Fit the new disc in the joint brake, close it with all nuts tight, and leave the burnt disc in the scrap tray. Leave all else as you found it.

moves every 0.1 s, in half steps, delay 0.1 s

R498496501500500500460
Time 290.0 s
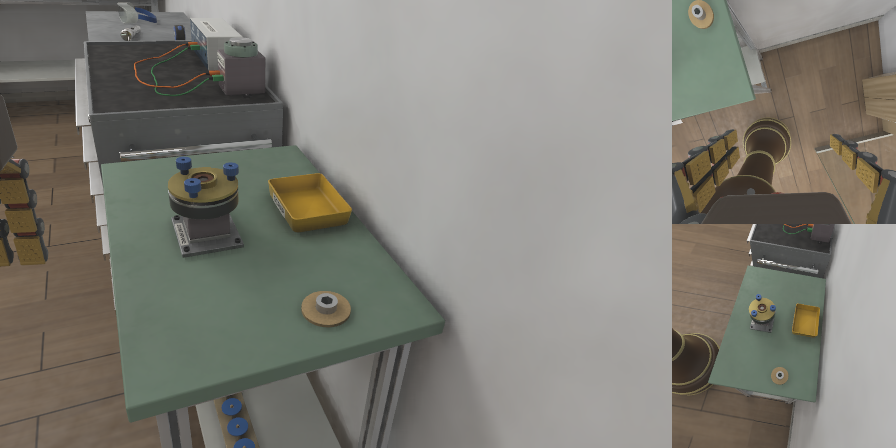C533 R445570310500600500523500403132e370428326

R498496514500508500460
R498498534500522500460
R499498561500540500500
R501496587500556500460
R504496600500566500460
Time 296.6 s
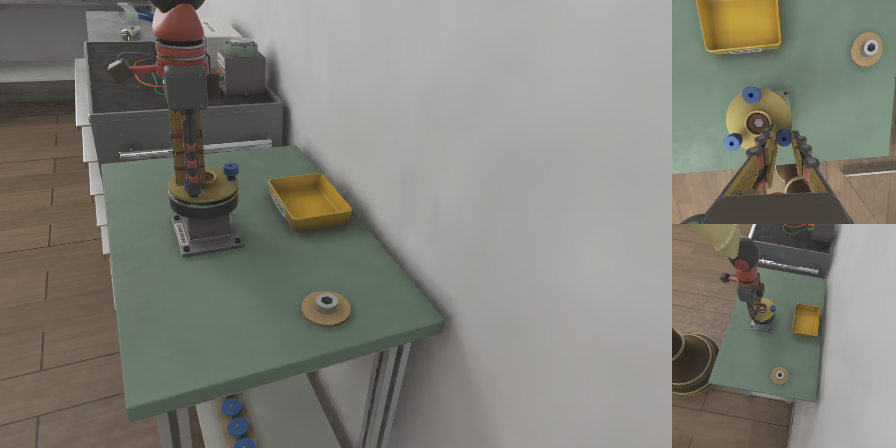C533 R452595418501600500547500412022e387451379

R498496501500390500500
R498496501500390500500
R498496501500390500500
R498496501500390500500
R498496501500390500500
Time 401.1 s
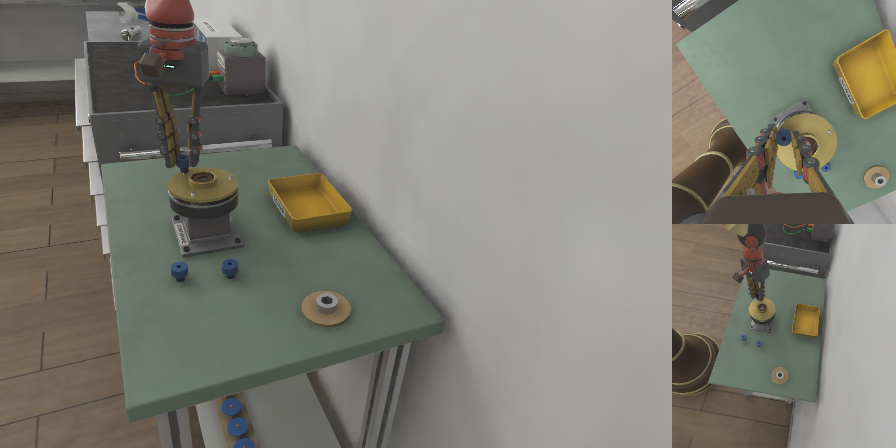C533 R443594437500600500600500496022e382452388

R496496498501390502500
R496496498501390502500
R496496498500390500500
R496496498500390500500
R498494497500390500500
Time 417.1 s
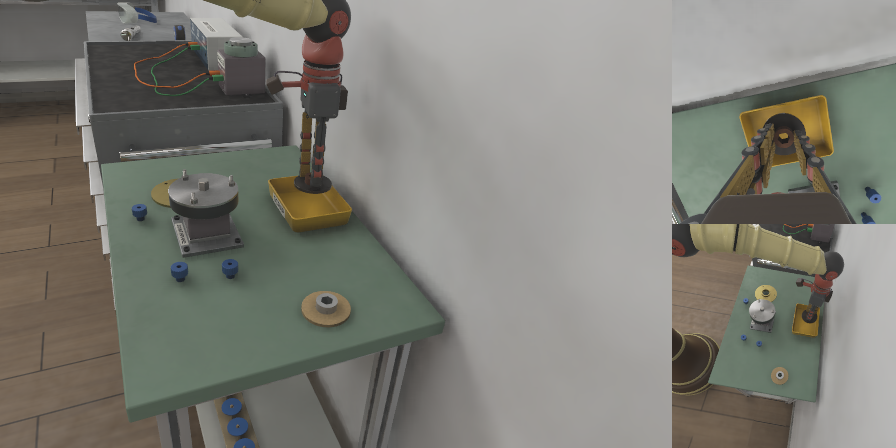C533 R497611460500600500526500403030e411518400

R488496491
hold
hold
R490508493
R490524493
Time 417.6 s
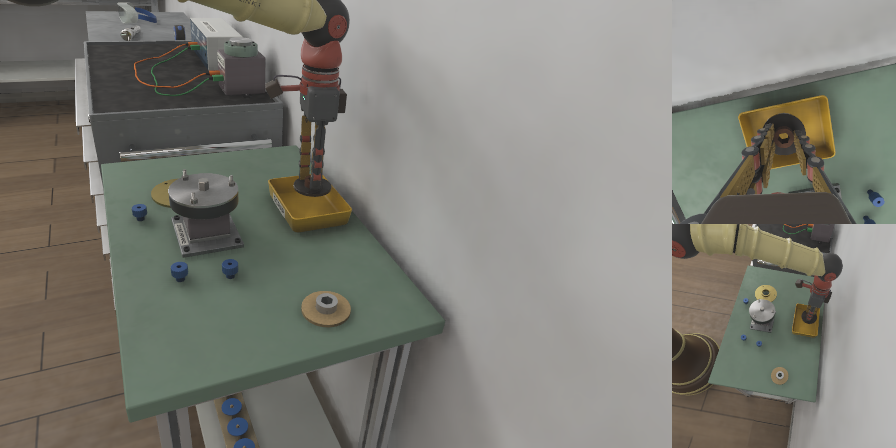C533 R497611460500600500526500403030e411519400

R488534491
R487532490
R487522490
R486516488e499534498
R486506488e497518500
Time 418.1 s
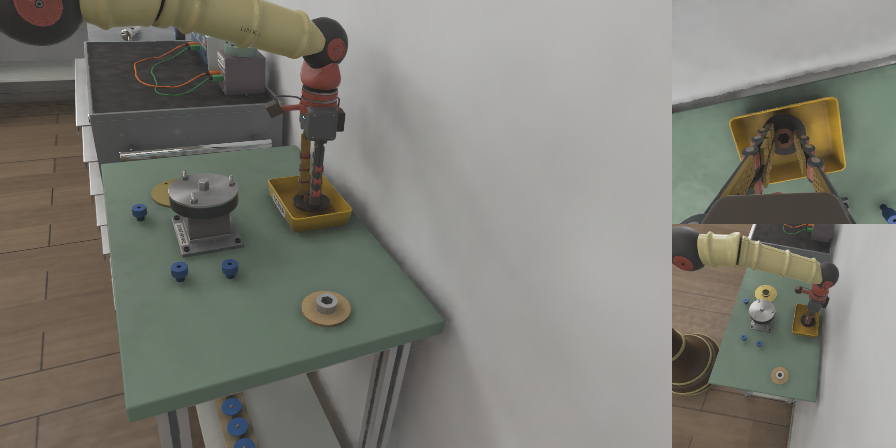C533 R497621460500600500526500403030e411530400

R486498488
Re497520500
hold
hold
R487496490502500499514
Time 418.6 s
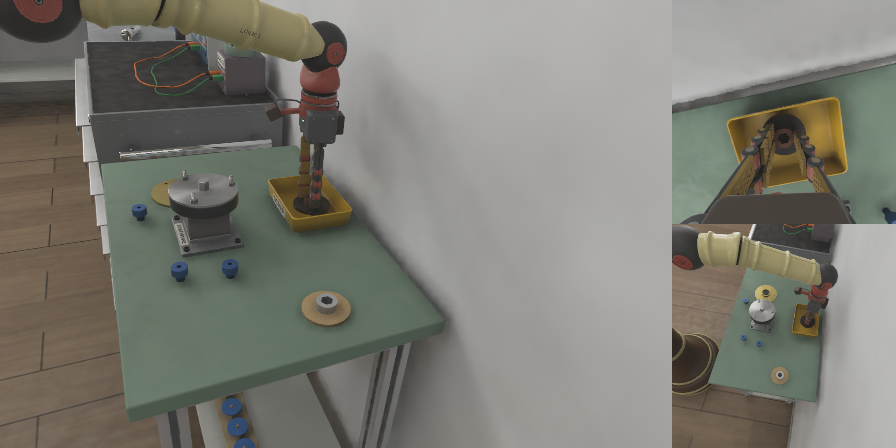C533 R497622460500600500526500403030e412529400

hold
R487496490500500500500
hold
hold
hold
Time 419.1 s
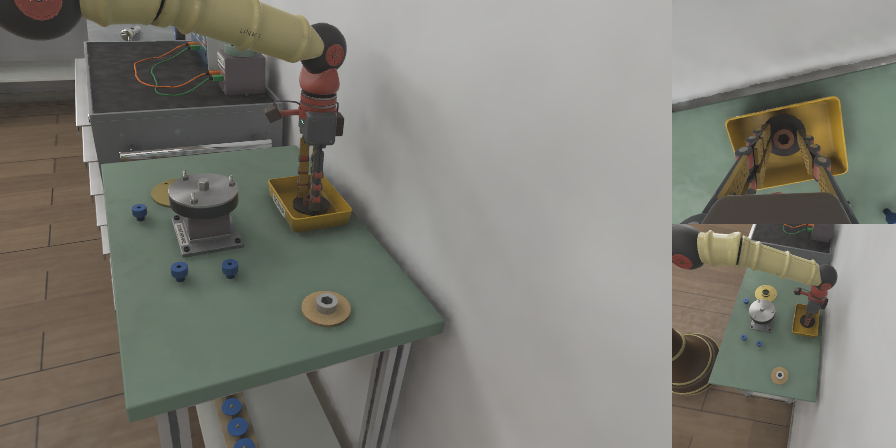C533 R497622459500600500526500403042e412529400

hold
hold
hold
R487490490
R487472490
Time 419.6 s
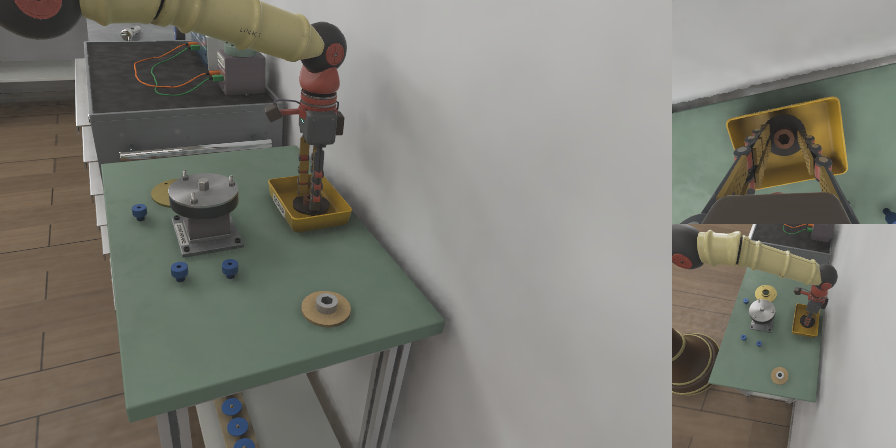C533 R497622459500600500526500403044e412528400

R490452490500498500500
R492440483
R493442470500498500500
R495438464500496500500
R499456440500496500500
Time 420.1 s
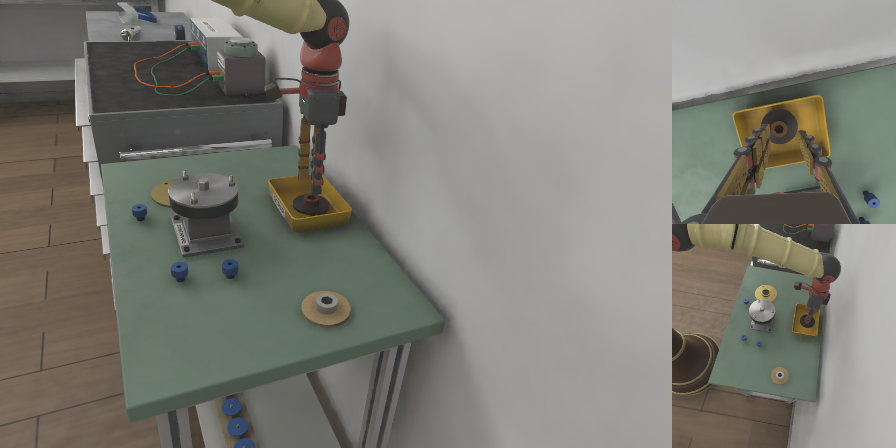C533 R497610456500600500528500404044e412513399

R508480411500496500500
R513494392501494502500
R513496389501494502500
R513494392500494500500
R511494393
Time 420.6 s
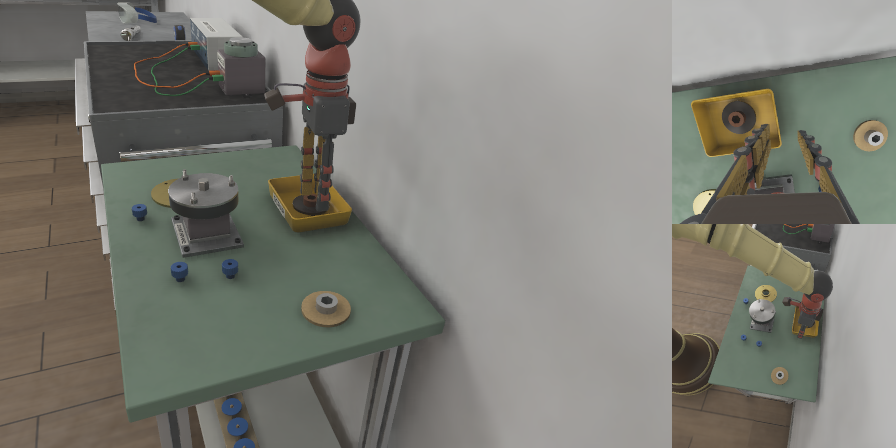C533 R500607435500600501532501405044e414493388

R513496392497494500500
R513496392498494501500
R516496392500494500500
R515496391500496500500
R512510397499496498500
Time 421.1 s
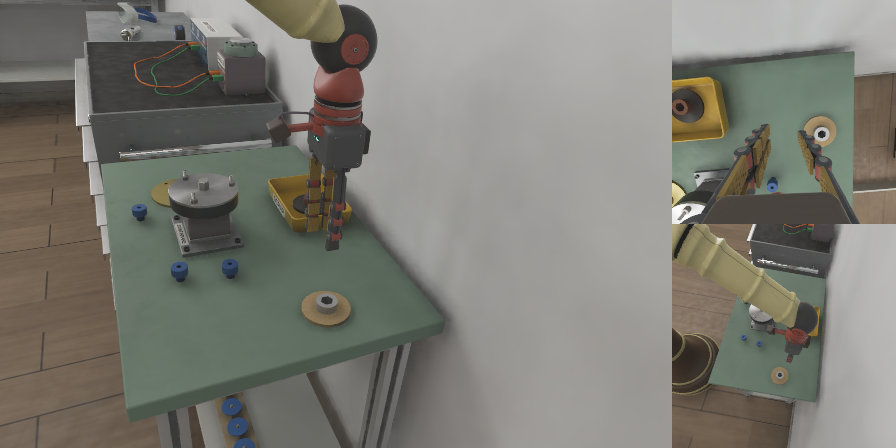C533 R506607403500600501537501407044e417485373

R511526409497494500500
R505538438
R502538473500498500500
R500524493
hold
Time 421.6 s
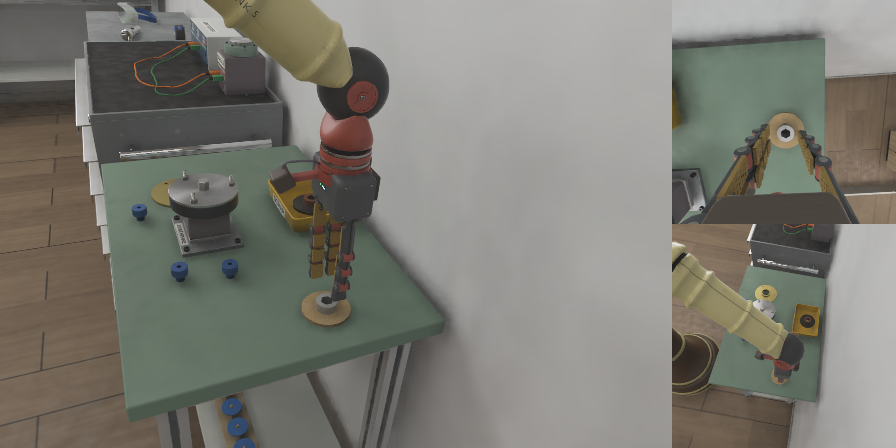C533 R508615387500600501540501409044e421488364

R497494500
hold
R498498497
R495510494500498500500
R493524490
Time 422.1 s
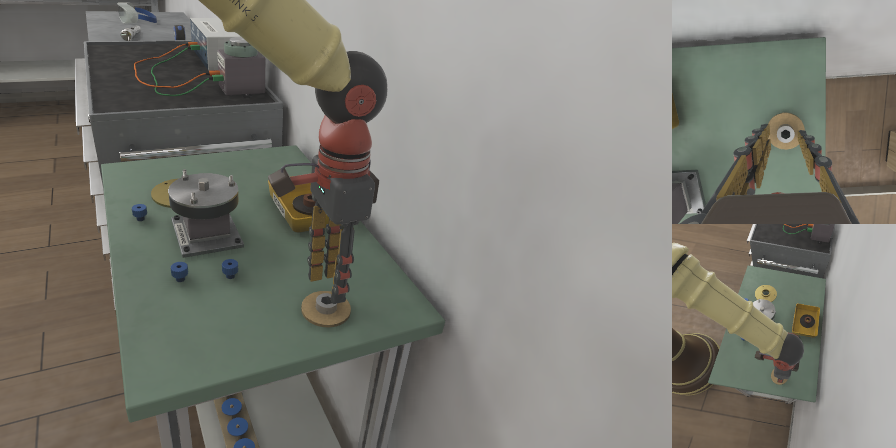C533 R508616387500600500541500409044e421488364

R494530492
R496526495
R496514498
hold
hold
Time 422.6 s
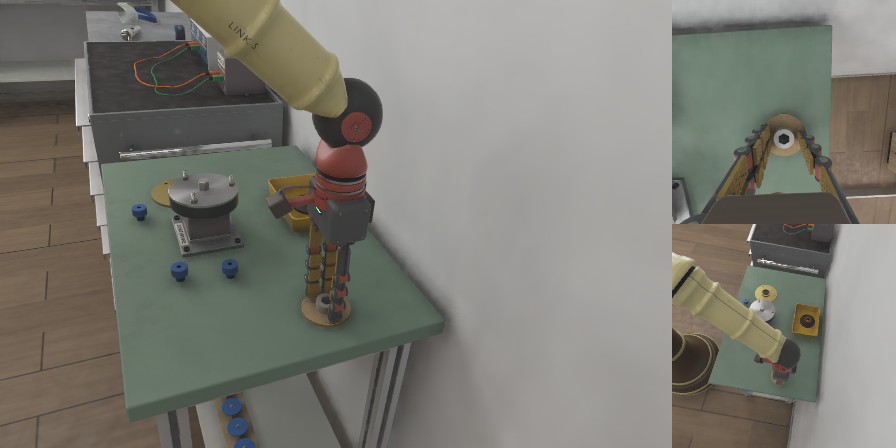C533 R507623386500600500541500409044e422492363

R498496497500500500460
R498498497500500500460
R498496497500500500460
hold
hold
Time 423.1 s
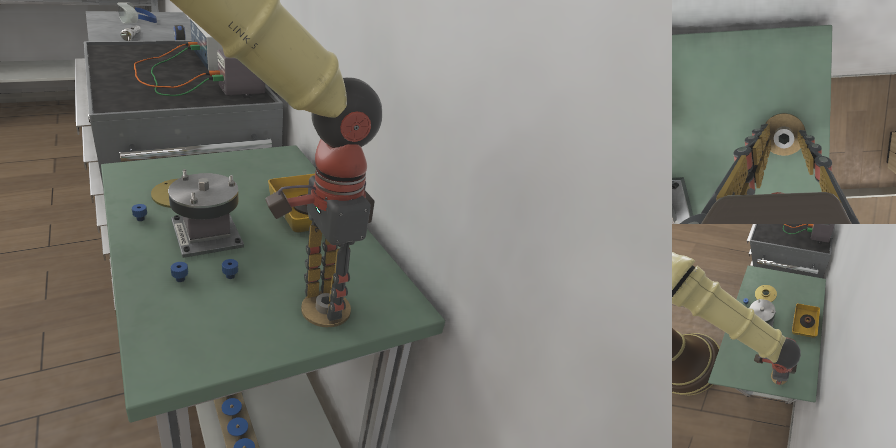C533 R507623386500600500541500409044e422492363

hold
hold
R499498498500500500460
R499498498500500500463
hold
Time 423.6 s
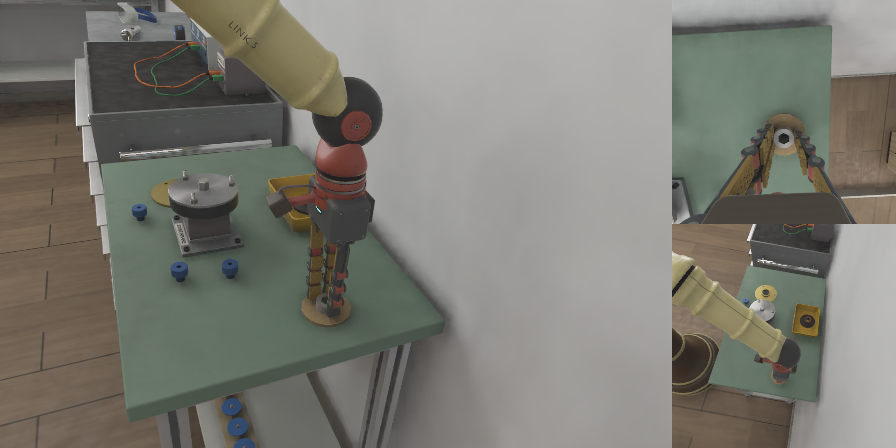C533 R507622386500600500541500409031e422492363

Re512504503
Re512504503
Re512504503
Re512504503
hold
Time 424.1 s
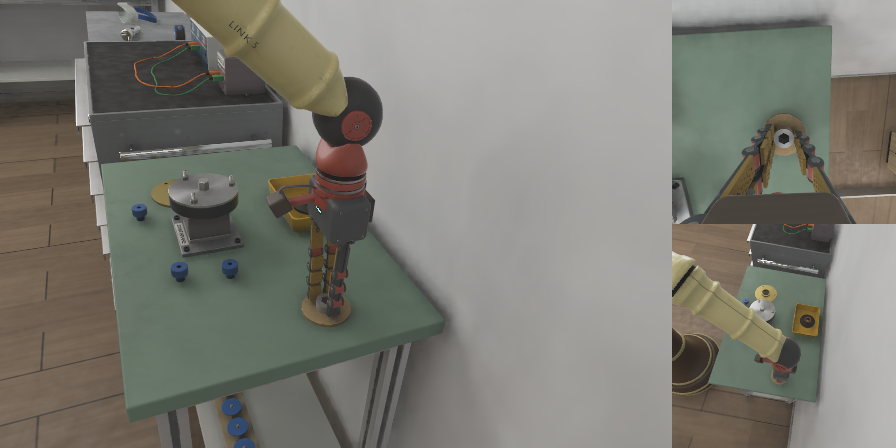C533 R507622386500600500541500409030e422492364

hold
R496476498
R496452498502502499500
R499418498502508499500
R495400496500514500500
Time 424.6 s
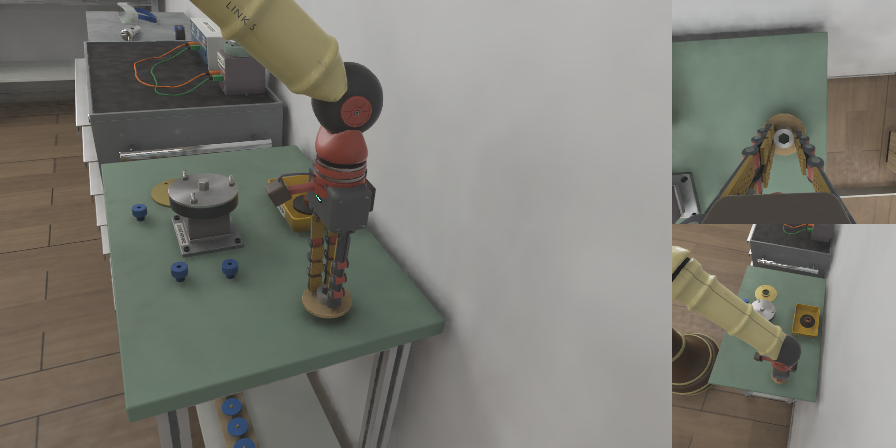C533 R507616386500600500540500408030e421488363

R493390500500516500500
R485396507500516503500
R464416525500516503500
R441440545498516501500
R424466558498516501500
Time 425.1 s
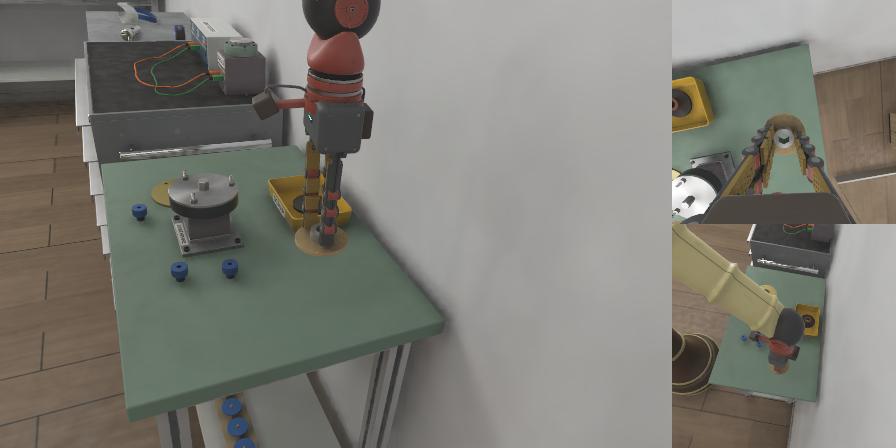C533 R503593389500600501527500404030e414470363

R417486563501516502500
R417496563501516502500
R419496562501516502500
R419496562501516502500
R416498562501516502500
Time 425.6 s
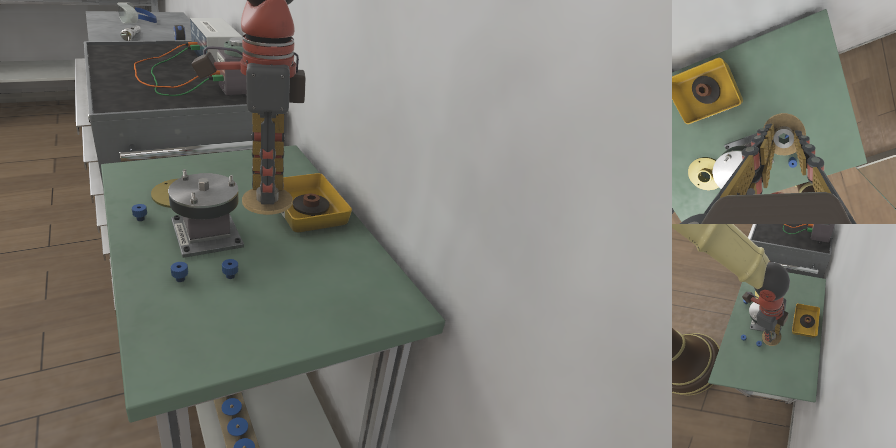C533 R480589408501600500511500401030e402458372

R416496562501516502500
R416496562501514502500
R419496562501514502500
R424500558500514500500
R445512540501512502500
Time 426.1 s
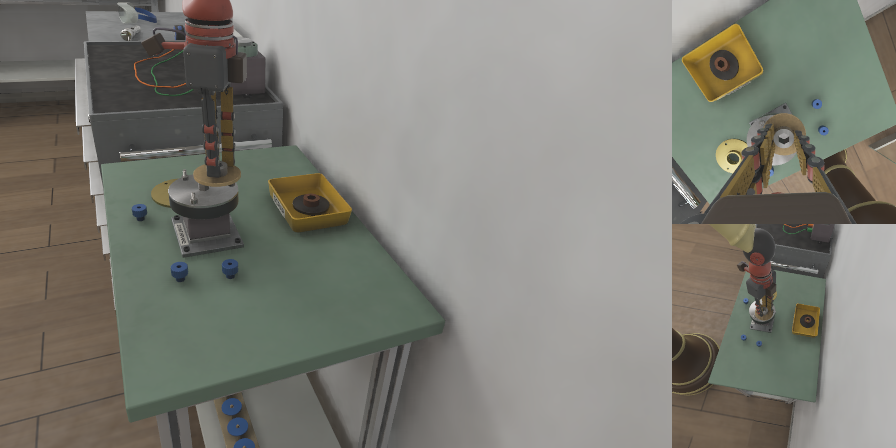C533 R460589424501600500498500400030e390451381

R472520519501508502500
R491514504
hold
hold
hold
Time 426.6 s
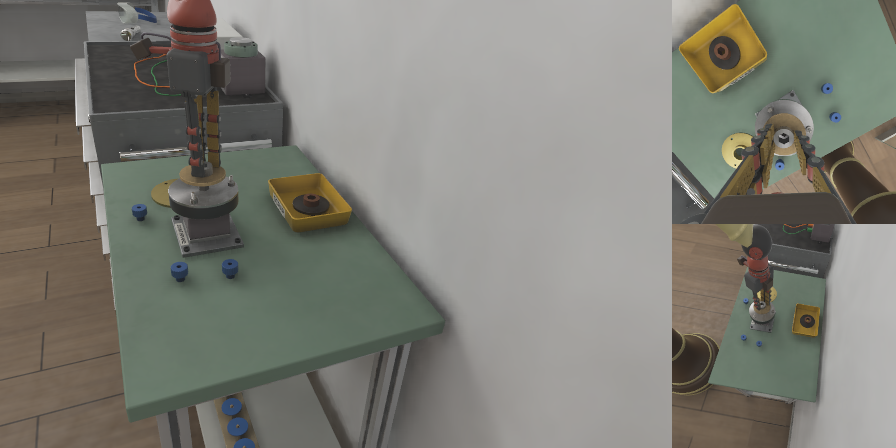C533 R453593430500600500492500400030e388452385

hold
hold
R500498497
R499502496
R499506496
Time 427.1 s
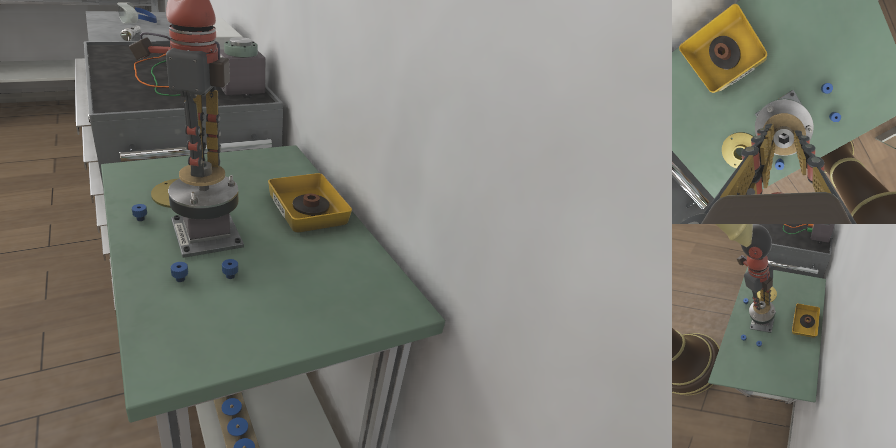C533 R453593430500600500492500400030e388452385

R499508496
R500508497
R499508498
R498508497
R498508497
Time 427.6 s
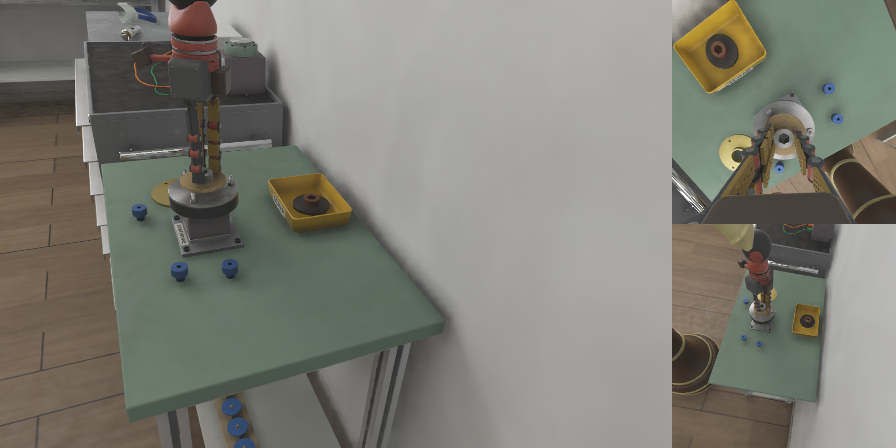C533 R453596430500600500492500400030e389454385

R498506497
R498506497
R498506497
R498504497
hold
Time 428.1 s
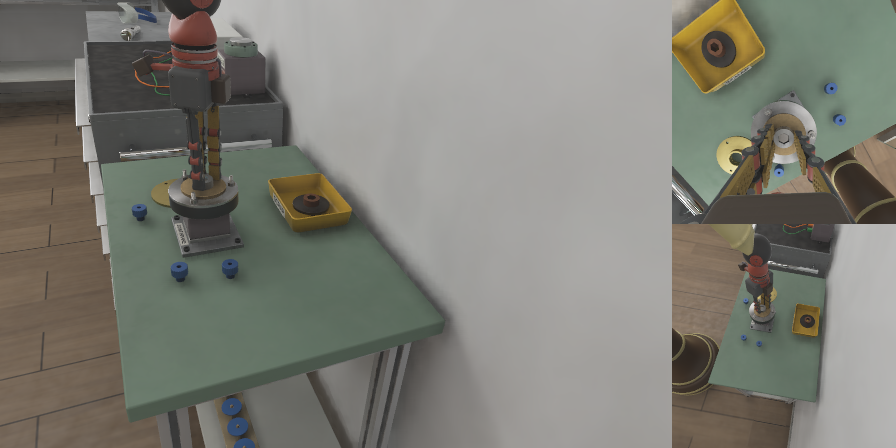C533 R453599430500600500492500400030e390455386

hold
R498500497500500500514
hold
hold
hold
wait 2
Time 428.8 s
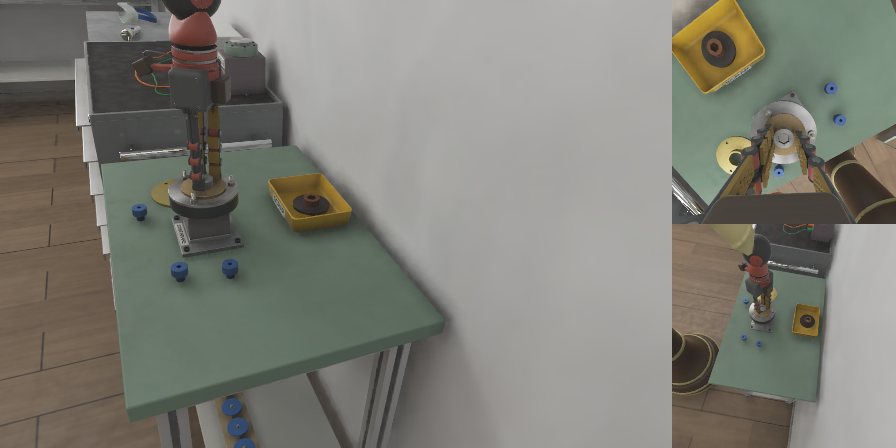C533 R453600430500600500492500400034e390456386

hold
R498494497
hold
hold
hold
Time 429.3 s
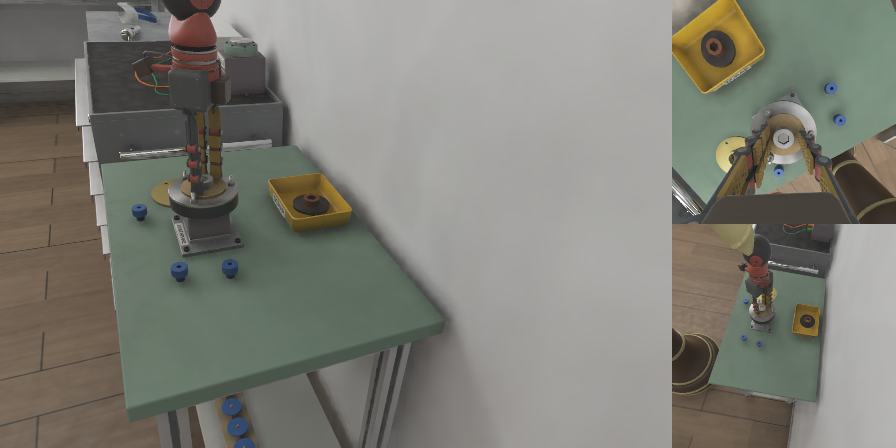C533 R453600430500600500492500400044e390455386

R499474498500498500500
R494450502500496500513
R481438525500492500500
R463446551500486500500
R450466576500484500500
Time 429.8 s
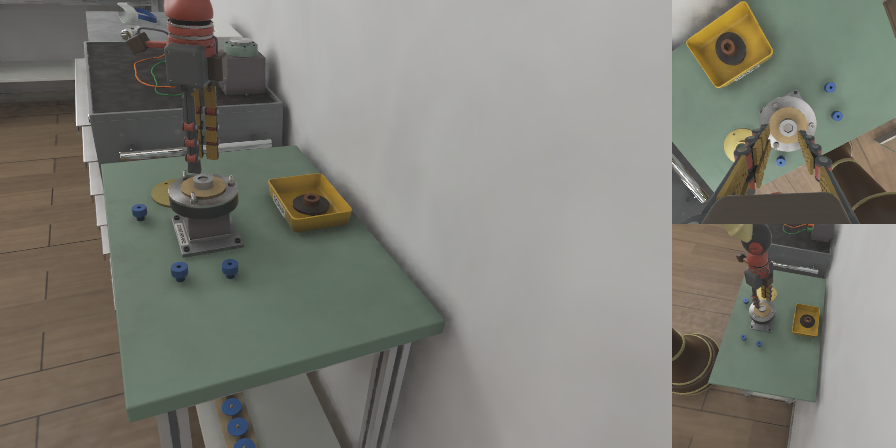C533 R450590433500600500496500400044e387451386

R444488588500484500500
R441502591500484500500
R443508587501484502500
R452536569501482502500
R465572550501482502500
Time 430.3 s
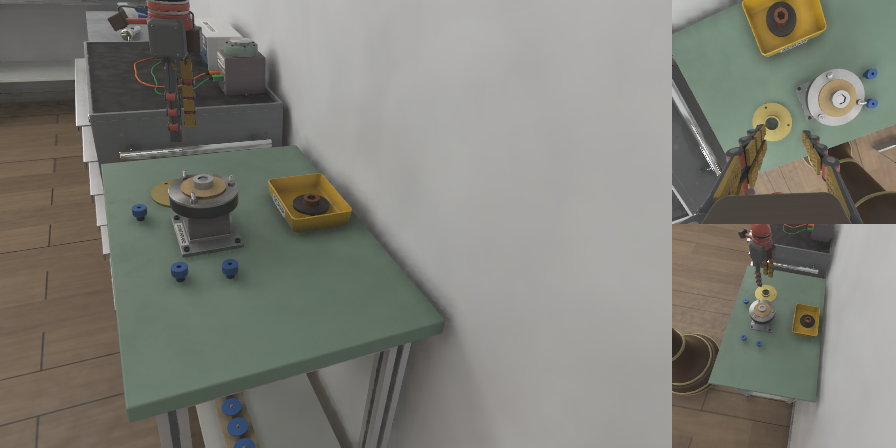C533 R436590458500600500512499401057e379452397

R481598525503484500500
R493600508502486499500
R498580497502488499500
R496554495503492500500
R499524496
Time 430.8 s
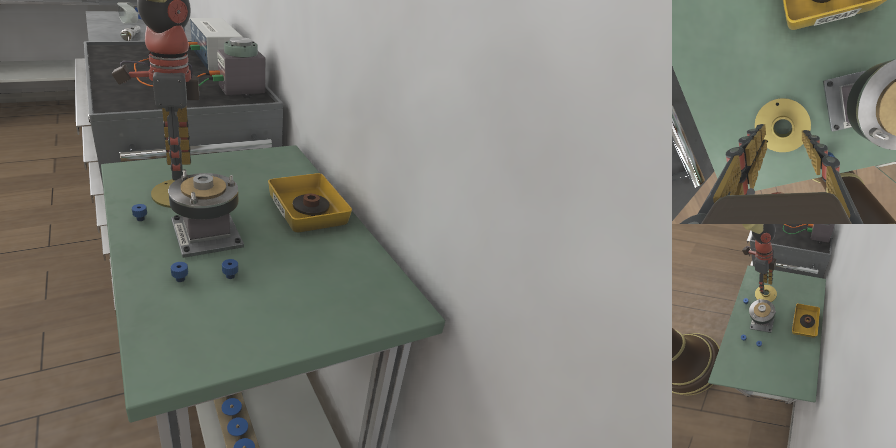C533 R432612463500600499525499403057e382467407

hold
hold
R498496497
R498500497
R500512500
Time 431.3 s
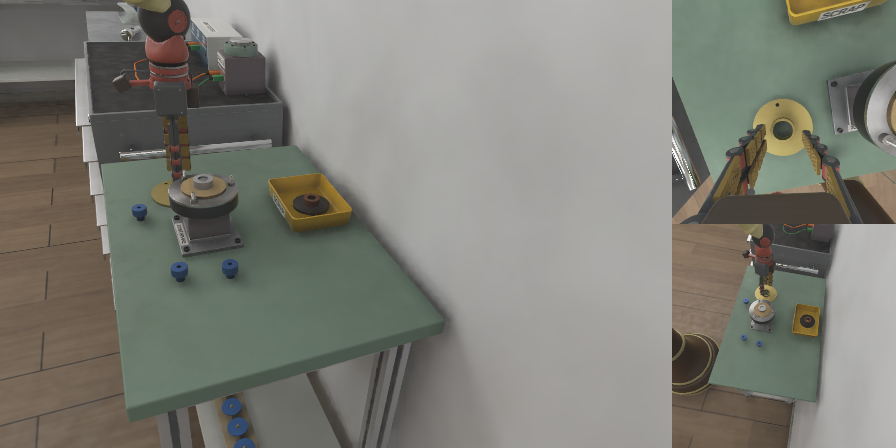C533 R432616463500600500526500403057e383469408

R500526503
R498530501
R499524498
R498510497
hold
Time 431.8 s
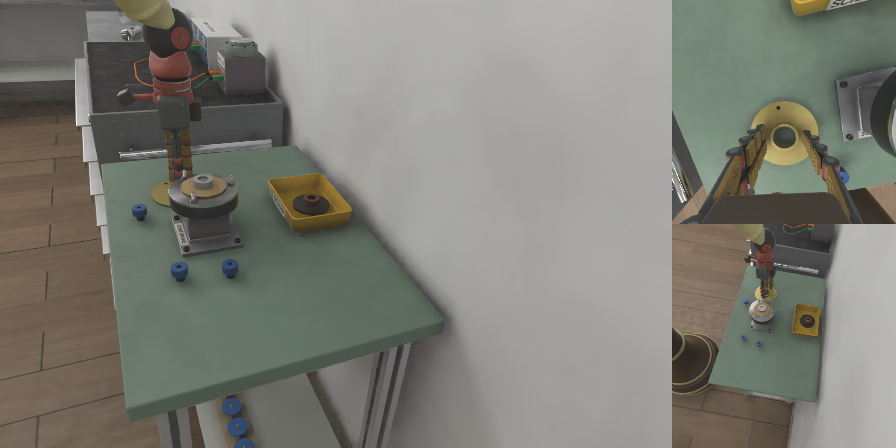C533 R432623464499600500526500403057e384474410

hold
R498496497502500499460
R499498498500500500460
R499496498500500500460
hold
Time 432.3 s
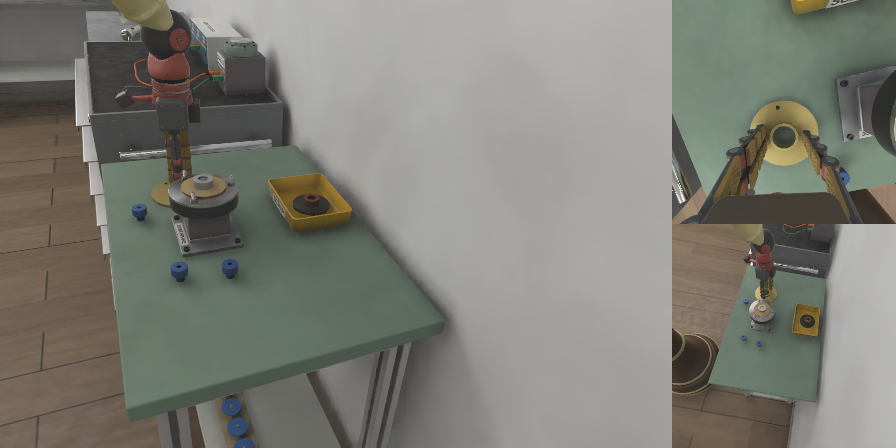C533 R432623464500600500526500403055e384475410

R498496497500500500460
R498496497500500500460
R498496497500498500490
R498496497500500500490
R498496497500500500490
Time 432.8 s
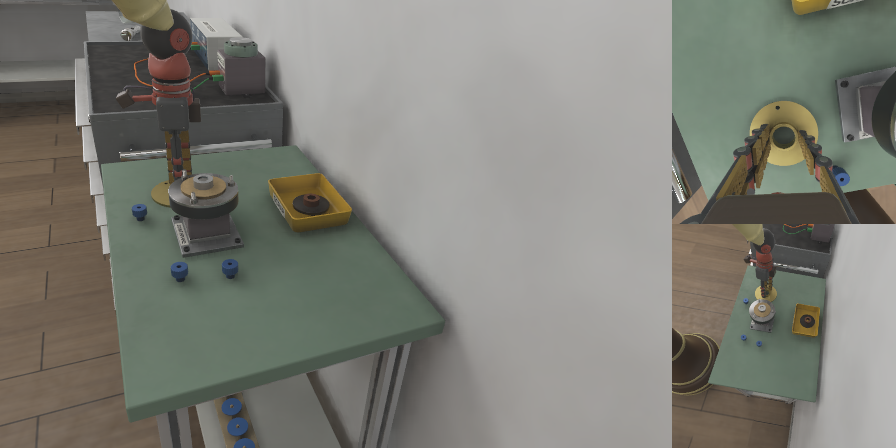C533 R432623464500600500526500404044e384475410

hold
hold
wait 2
R498474497
R498446497
R502412499
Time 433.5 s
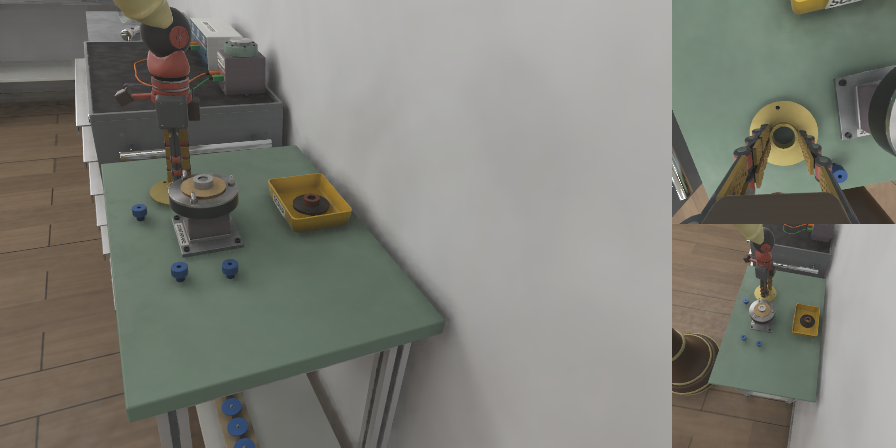C533 R432622463499600500526500404044e384474409

R500388497
R503380490
R509388483
R527418457
R544448429
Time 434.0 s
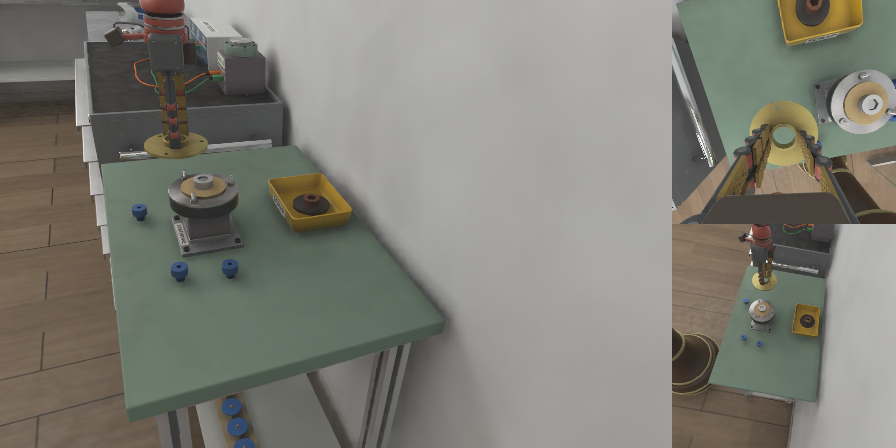C533 R433594461500600500527500404044e378456402

R553476409500500500500
R558486405
R555494405
R550496411
R534508436
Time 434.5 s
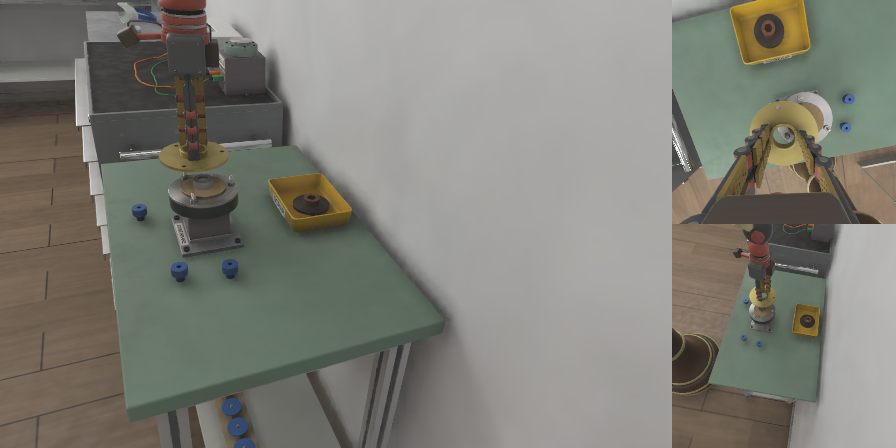C533 R447590439500600501527501404044e384451388

R519518463
R506512485
R501502494
hold
hold
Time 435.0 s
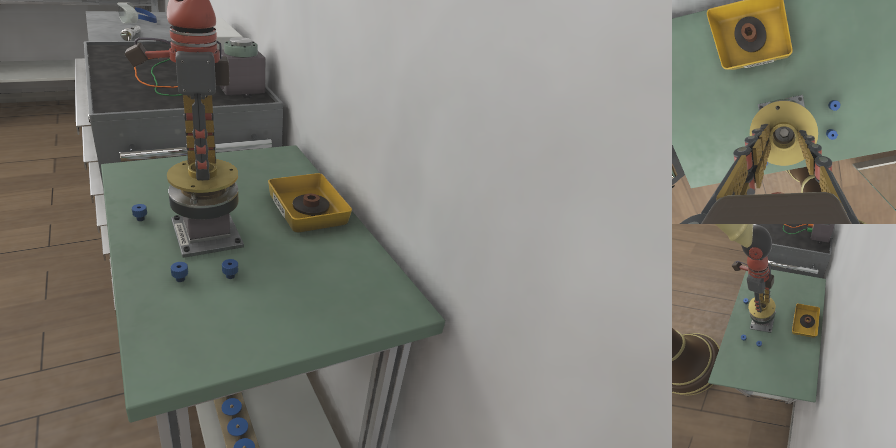C533 R453594430500600500527500404044e388452385

hold
hold
R499496498
R499500498
R498502497
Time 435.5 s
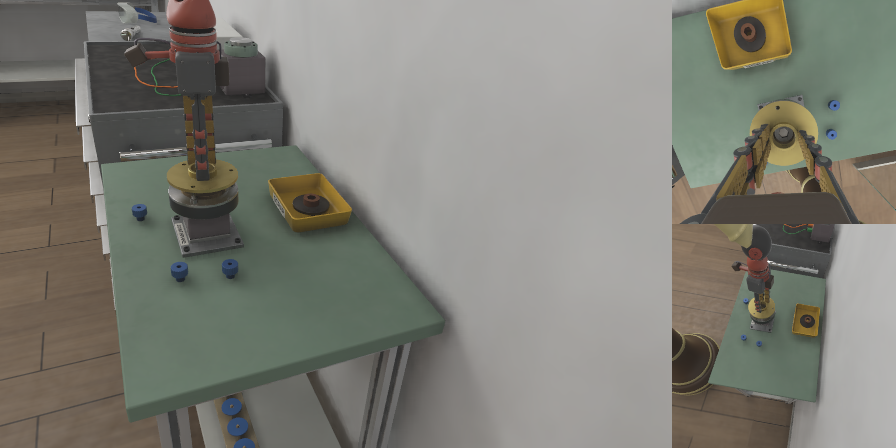C533 R453594430500600500527500404044e388452385

R498502497
R498502497
R498504497
R499504498
R499502498
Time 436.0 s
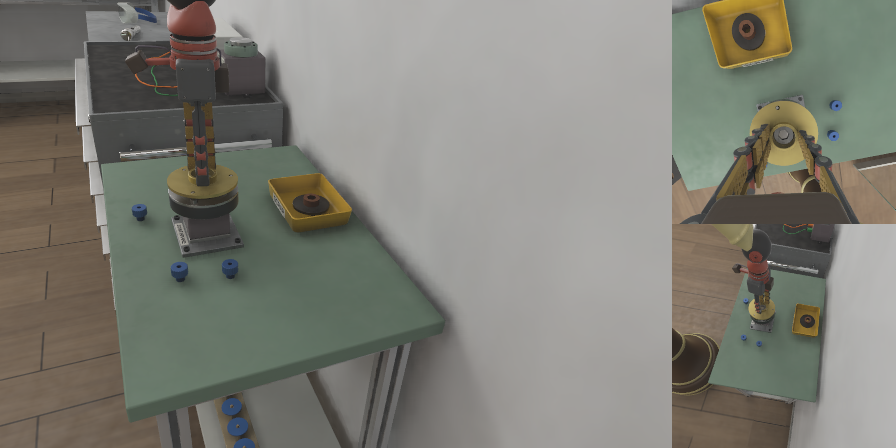C533 R453596430500600500527500404044e389454385

R498502497
R498502497
R498500497
hold
hold
R498500497500500500513
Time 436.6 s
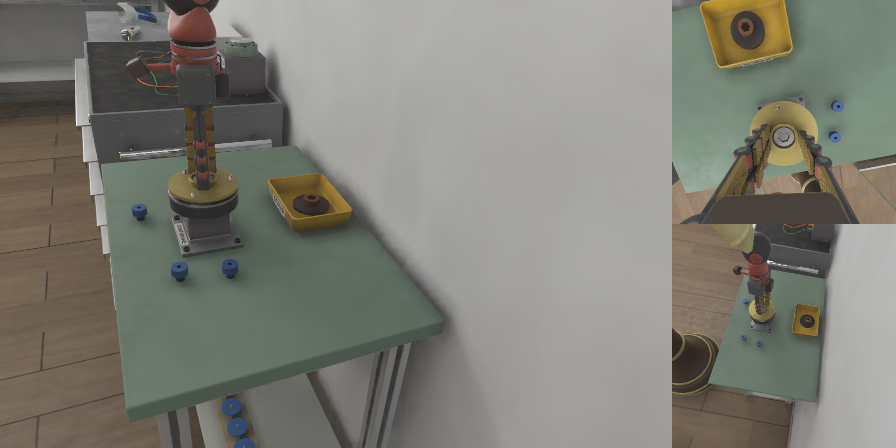C533 R453598430500600500527500404044e389455386

hold
hold
hold
hold
hold
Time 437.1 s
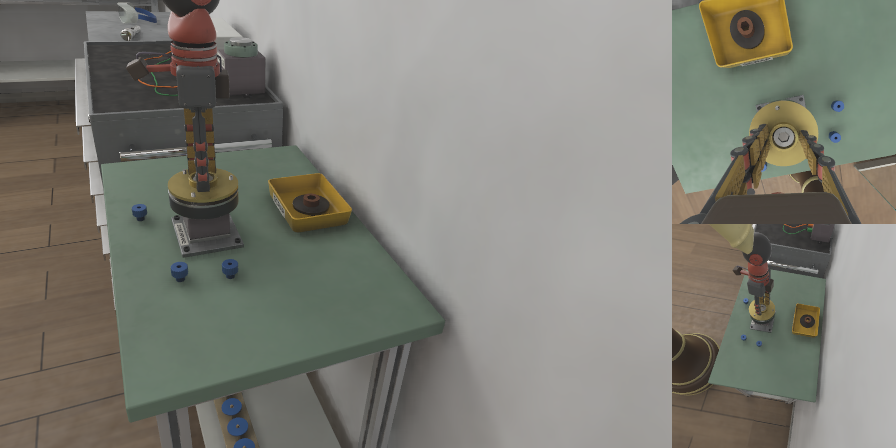C533 R453599430500600500527500404053e390455386

hold
hold
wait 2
R499476498500498500500
R498454494500496500481
R497440472502486499500
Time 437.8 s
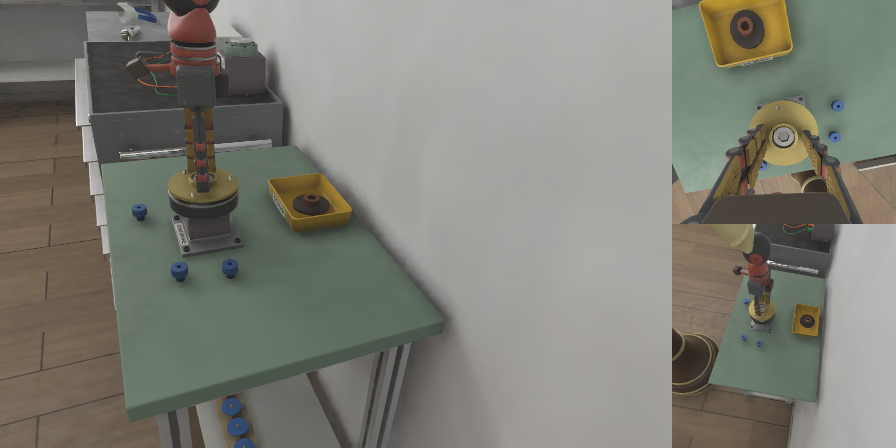C533 R453597430500600500527500404057e389454386

R493444445500476500500
R492462420500472500500
R493486405498472501500
R491506399498472501500
R493518405498470501500
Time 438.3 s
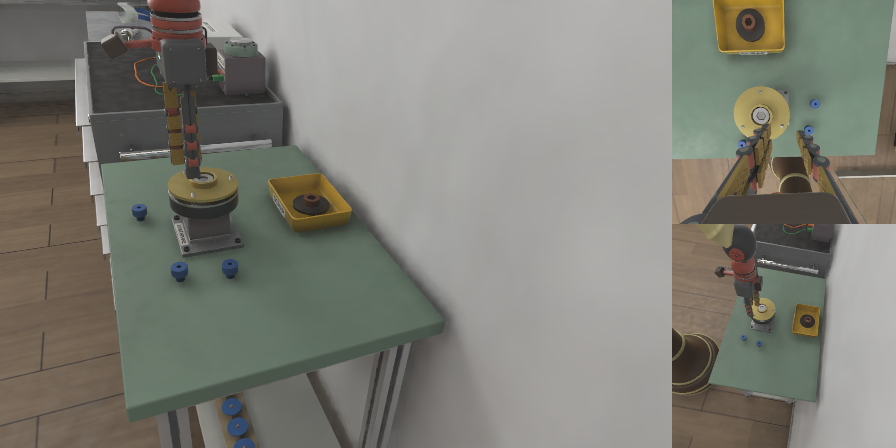C533 R451587414500600500546500411038e385444375

R494548426498470501500
R496574452500472500500
R496592475499472498500
R497592490499472498500
R498572497499480498500
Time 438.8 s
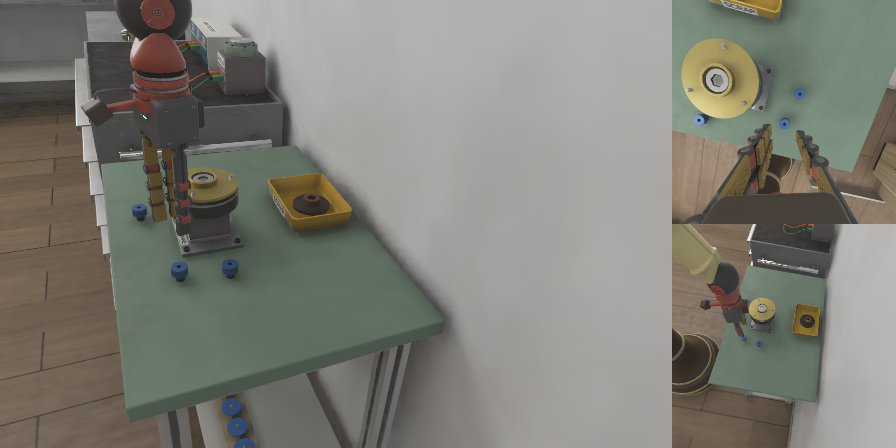C533 R451600398499600501566501425038e391450370

R498546497499488498500
R499518498500494497500
R495504496502498499500
hold
hold
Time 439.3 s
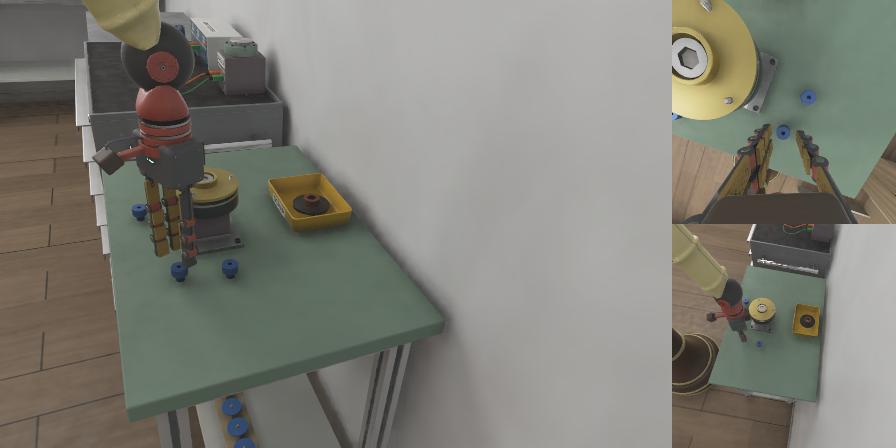C533 R451614397500600500576500435038e396457372

hold
hold
hold
R499496498
hold
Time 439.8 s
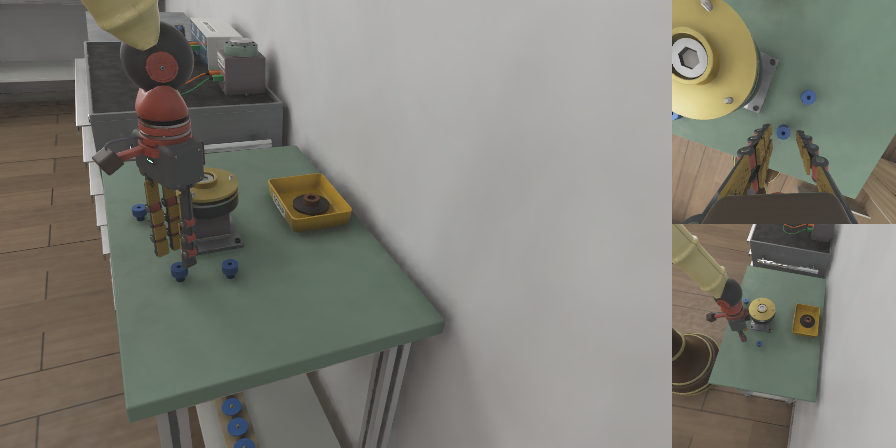C533 R451614397500600500576500435038e396457372

R499498498
R499498498
hold
R498504497
R496520495
R495528496
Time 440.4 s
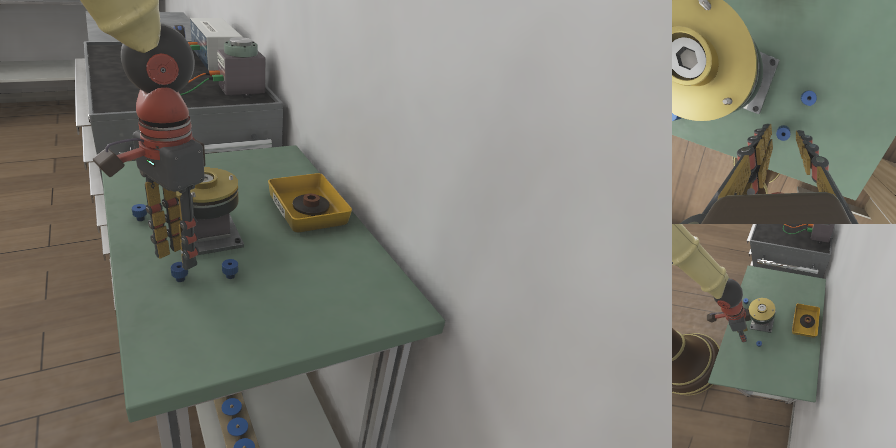C533 R451616397500600500576500435038e396458372

R496528498
R499518498
hold
hold
R498496497500500500462
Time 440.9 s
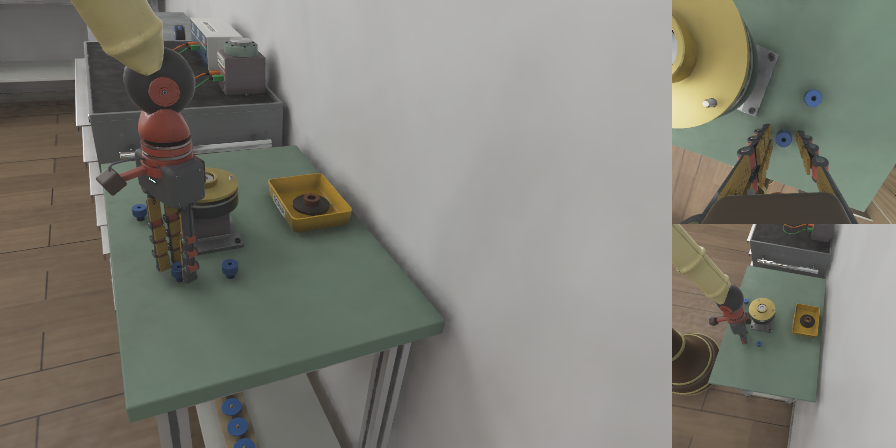C533 R450621397500600500576500435038e399462373

hold
hold
hold
hold
hold
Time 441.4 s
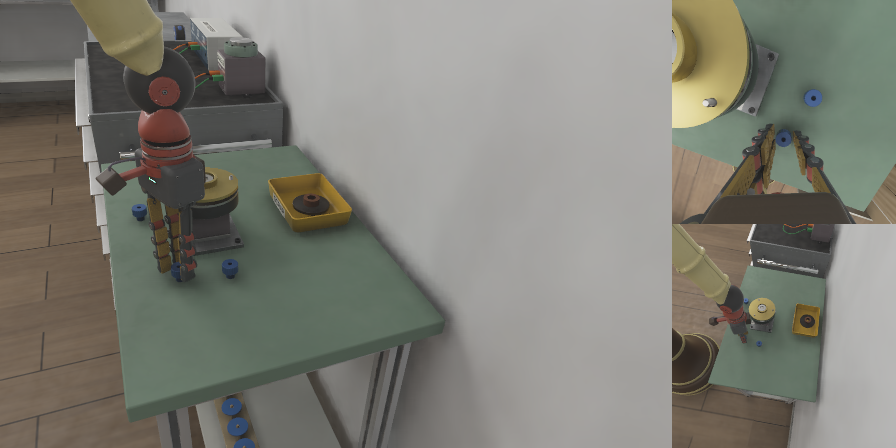C533 R450621397500600500576500435025e399462373

hold
hold
hold
hold
hold
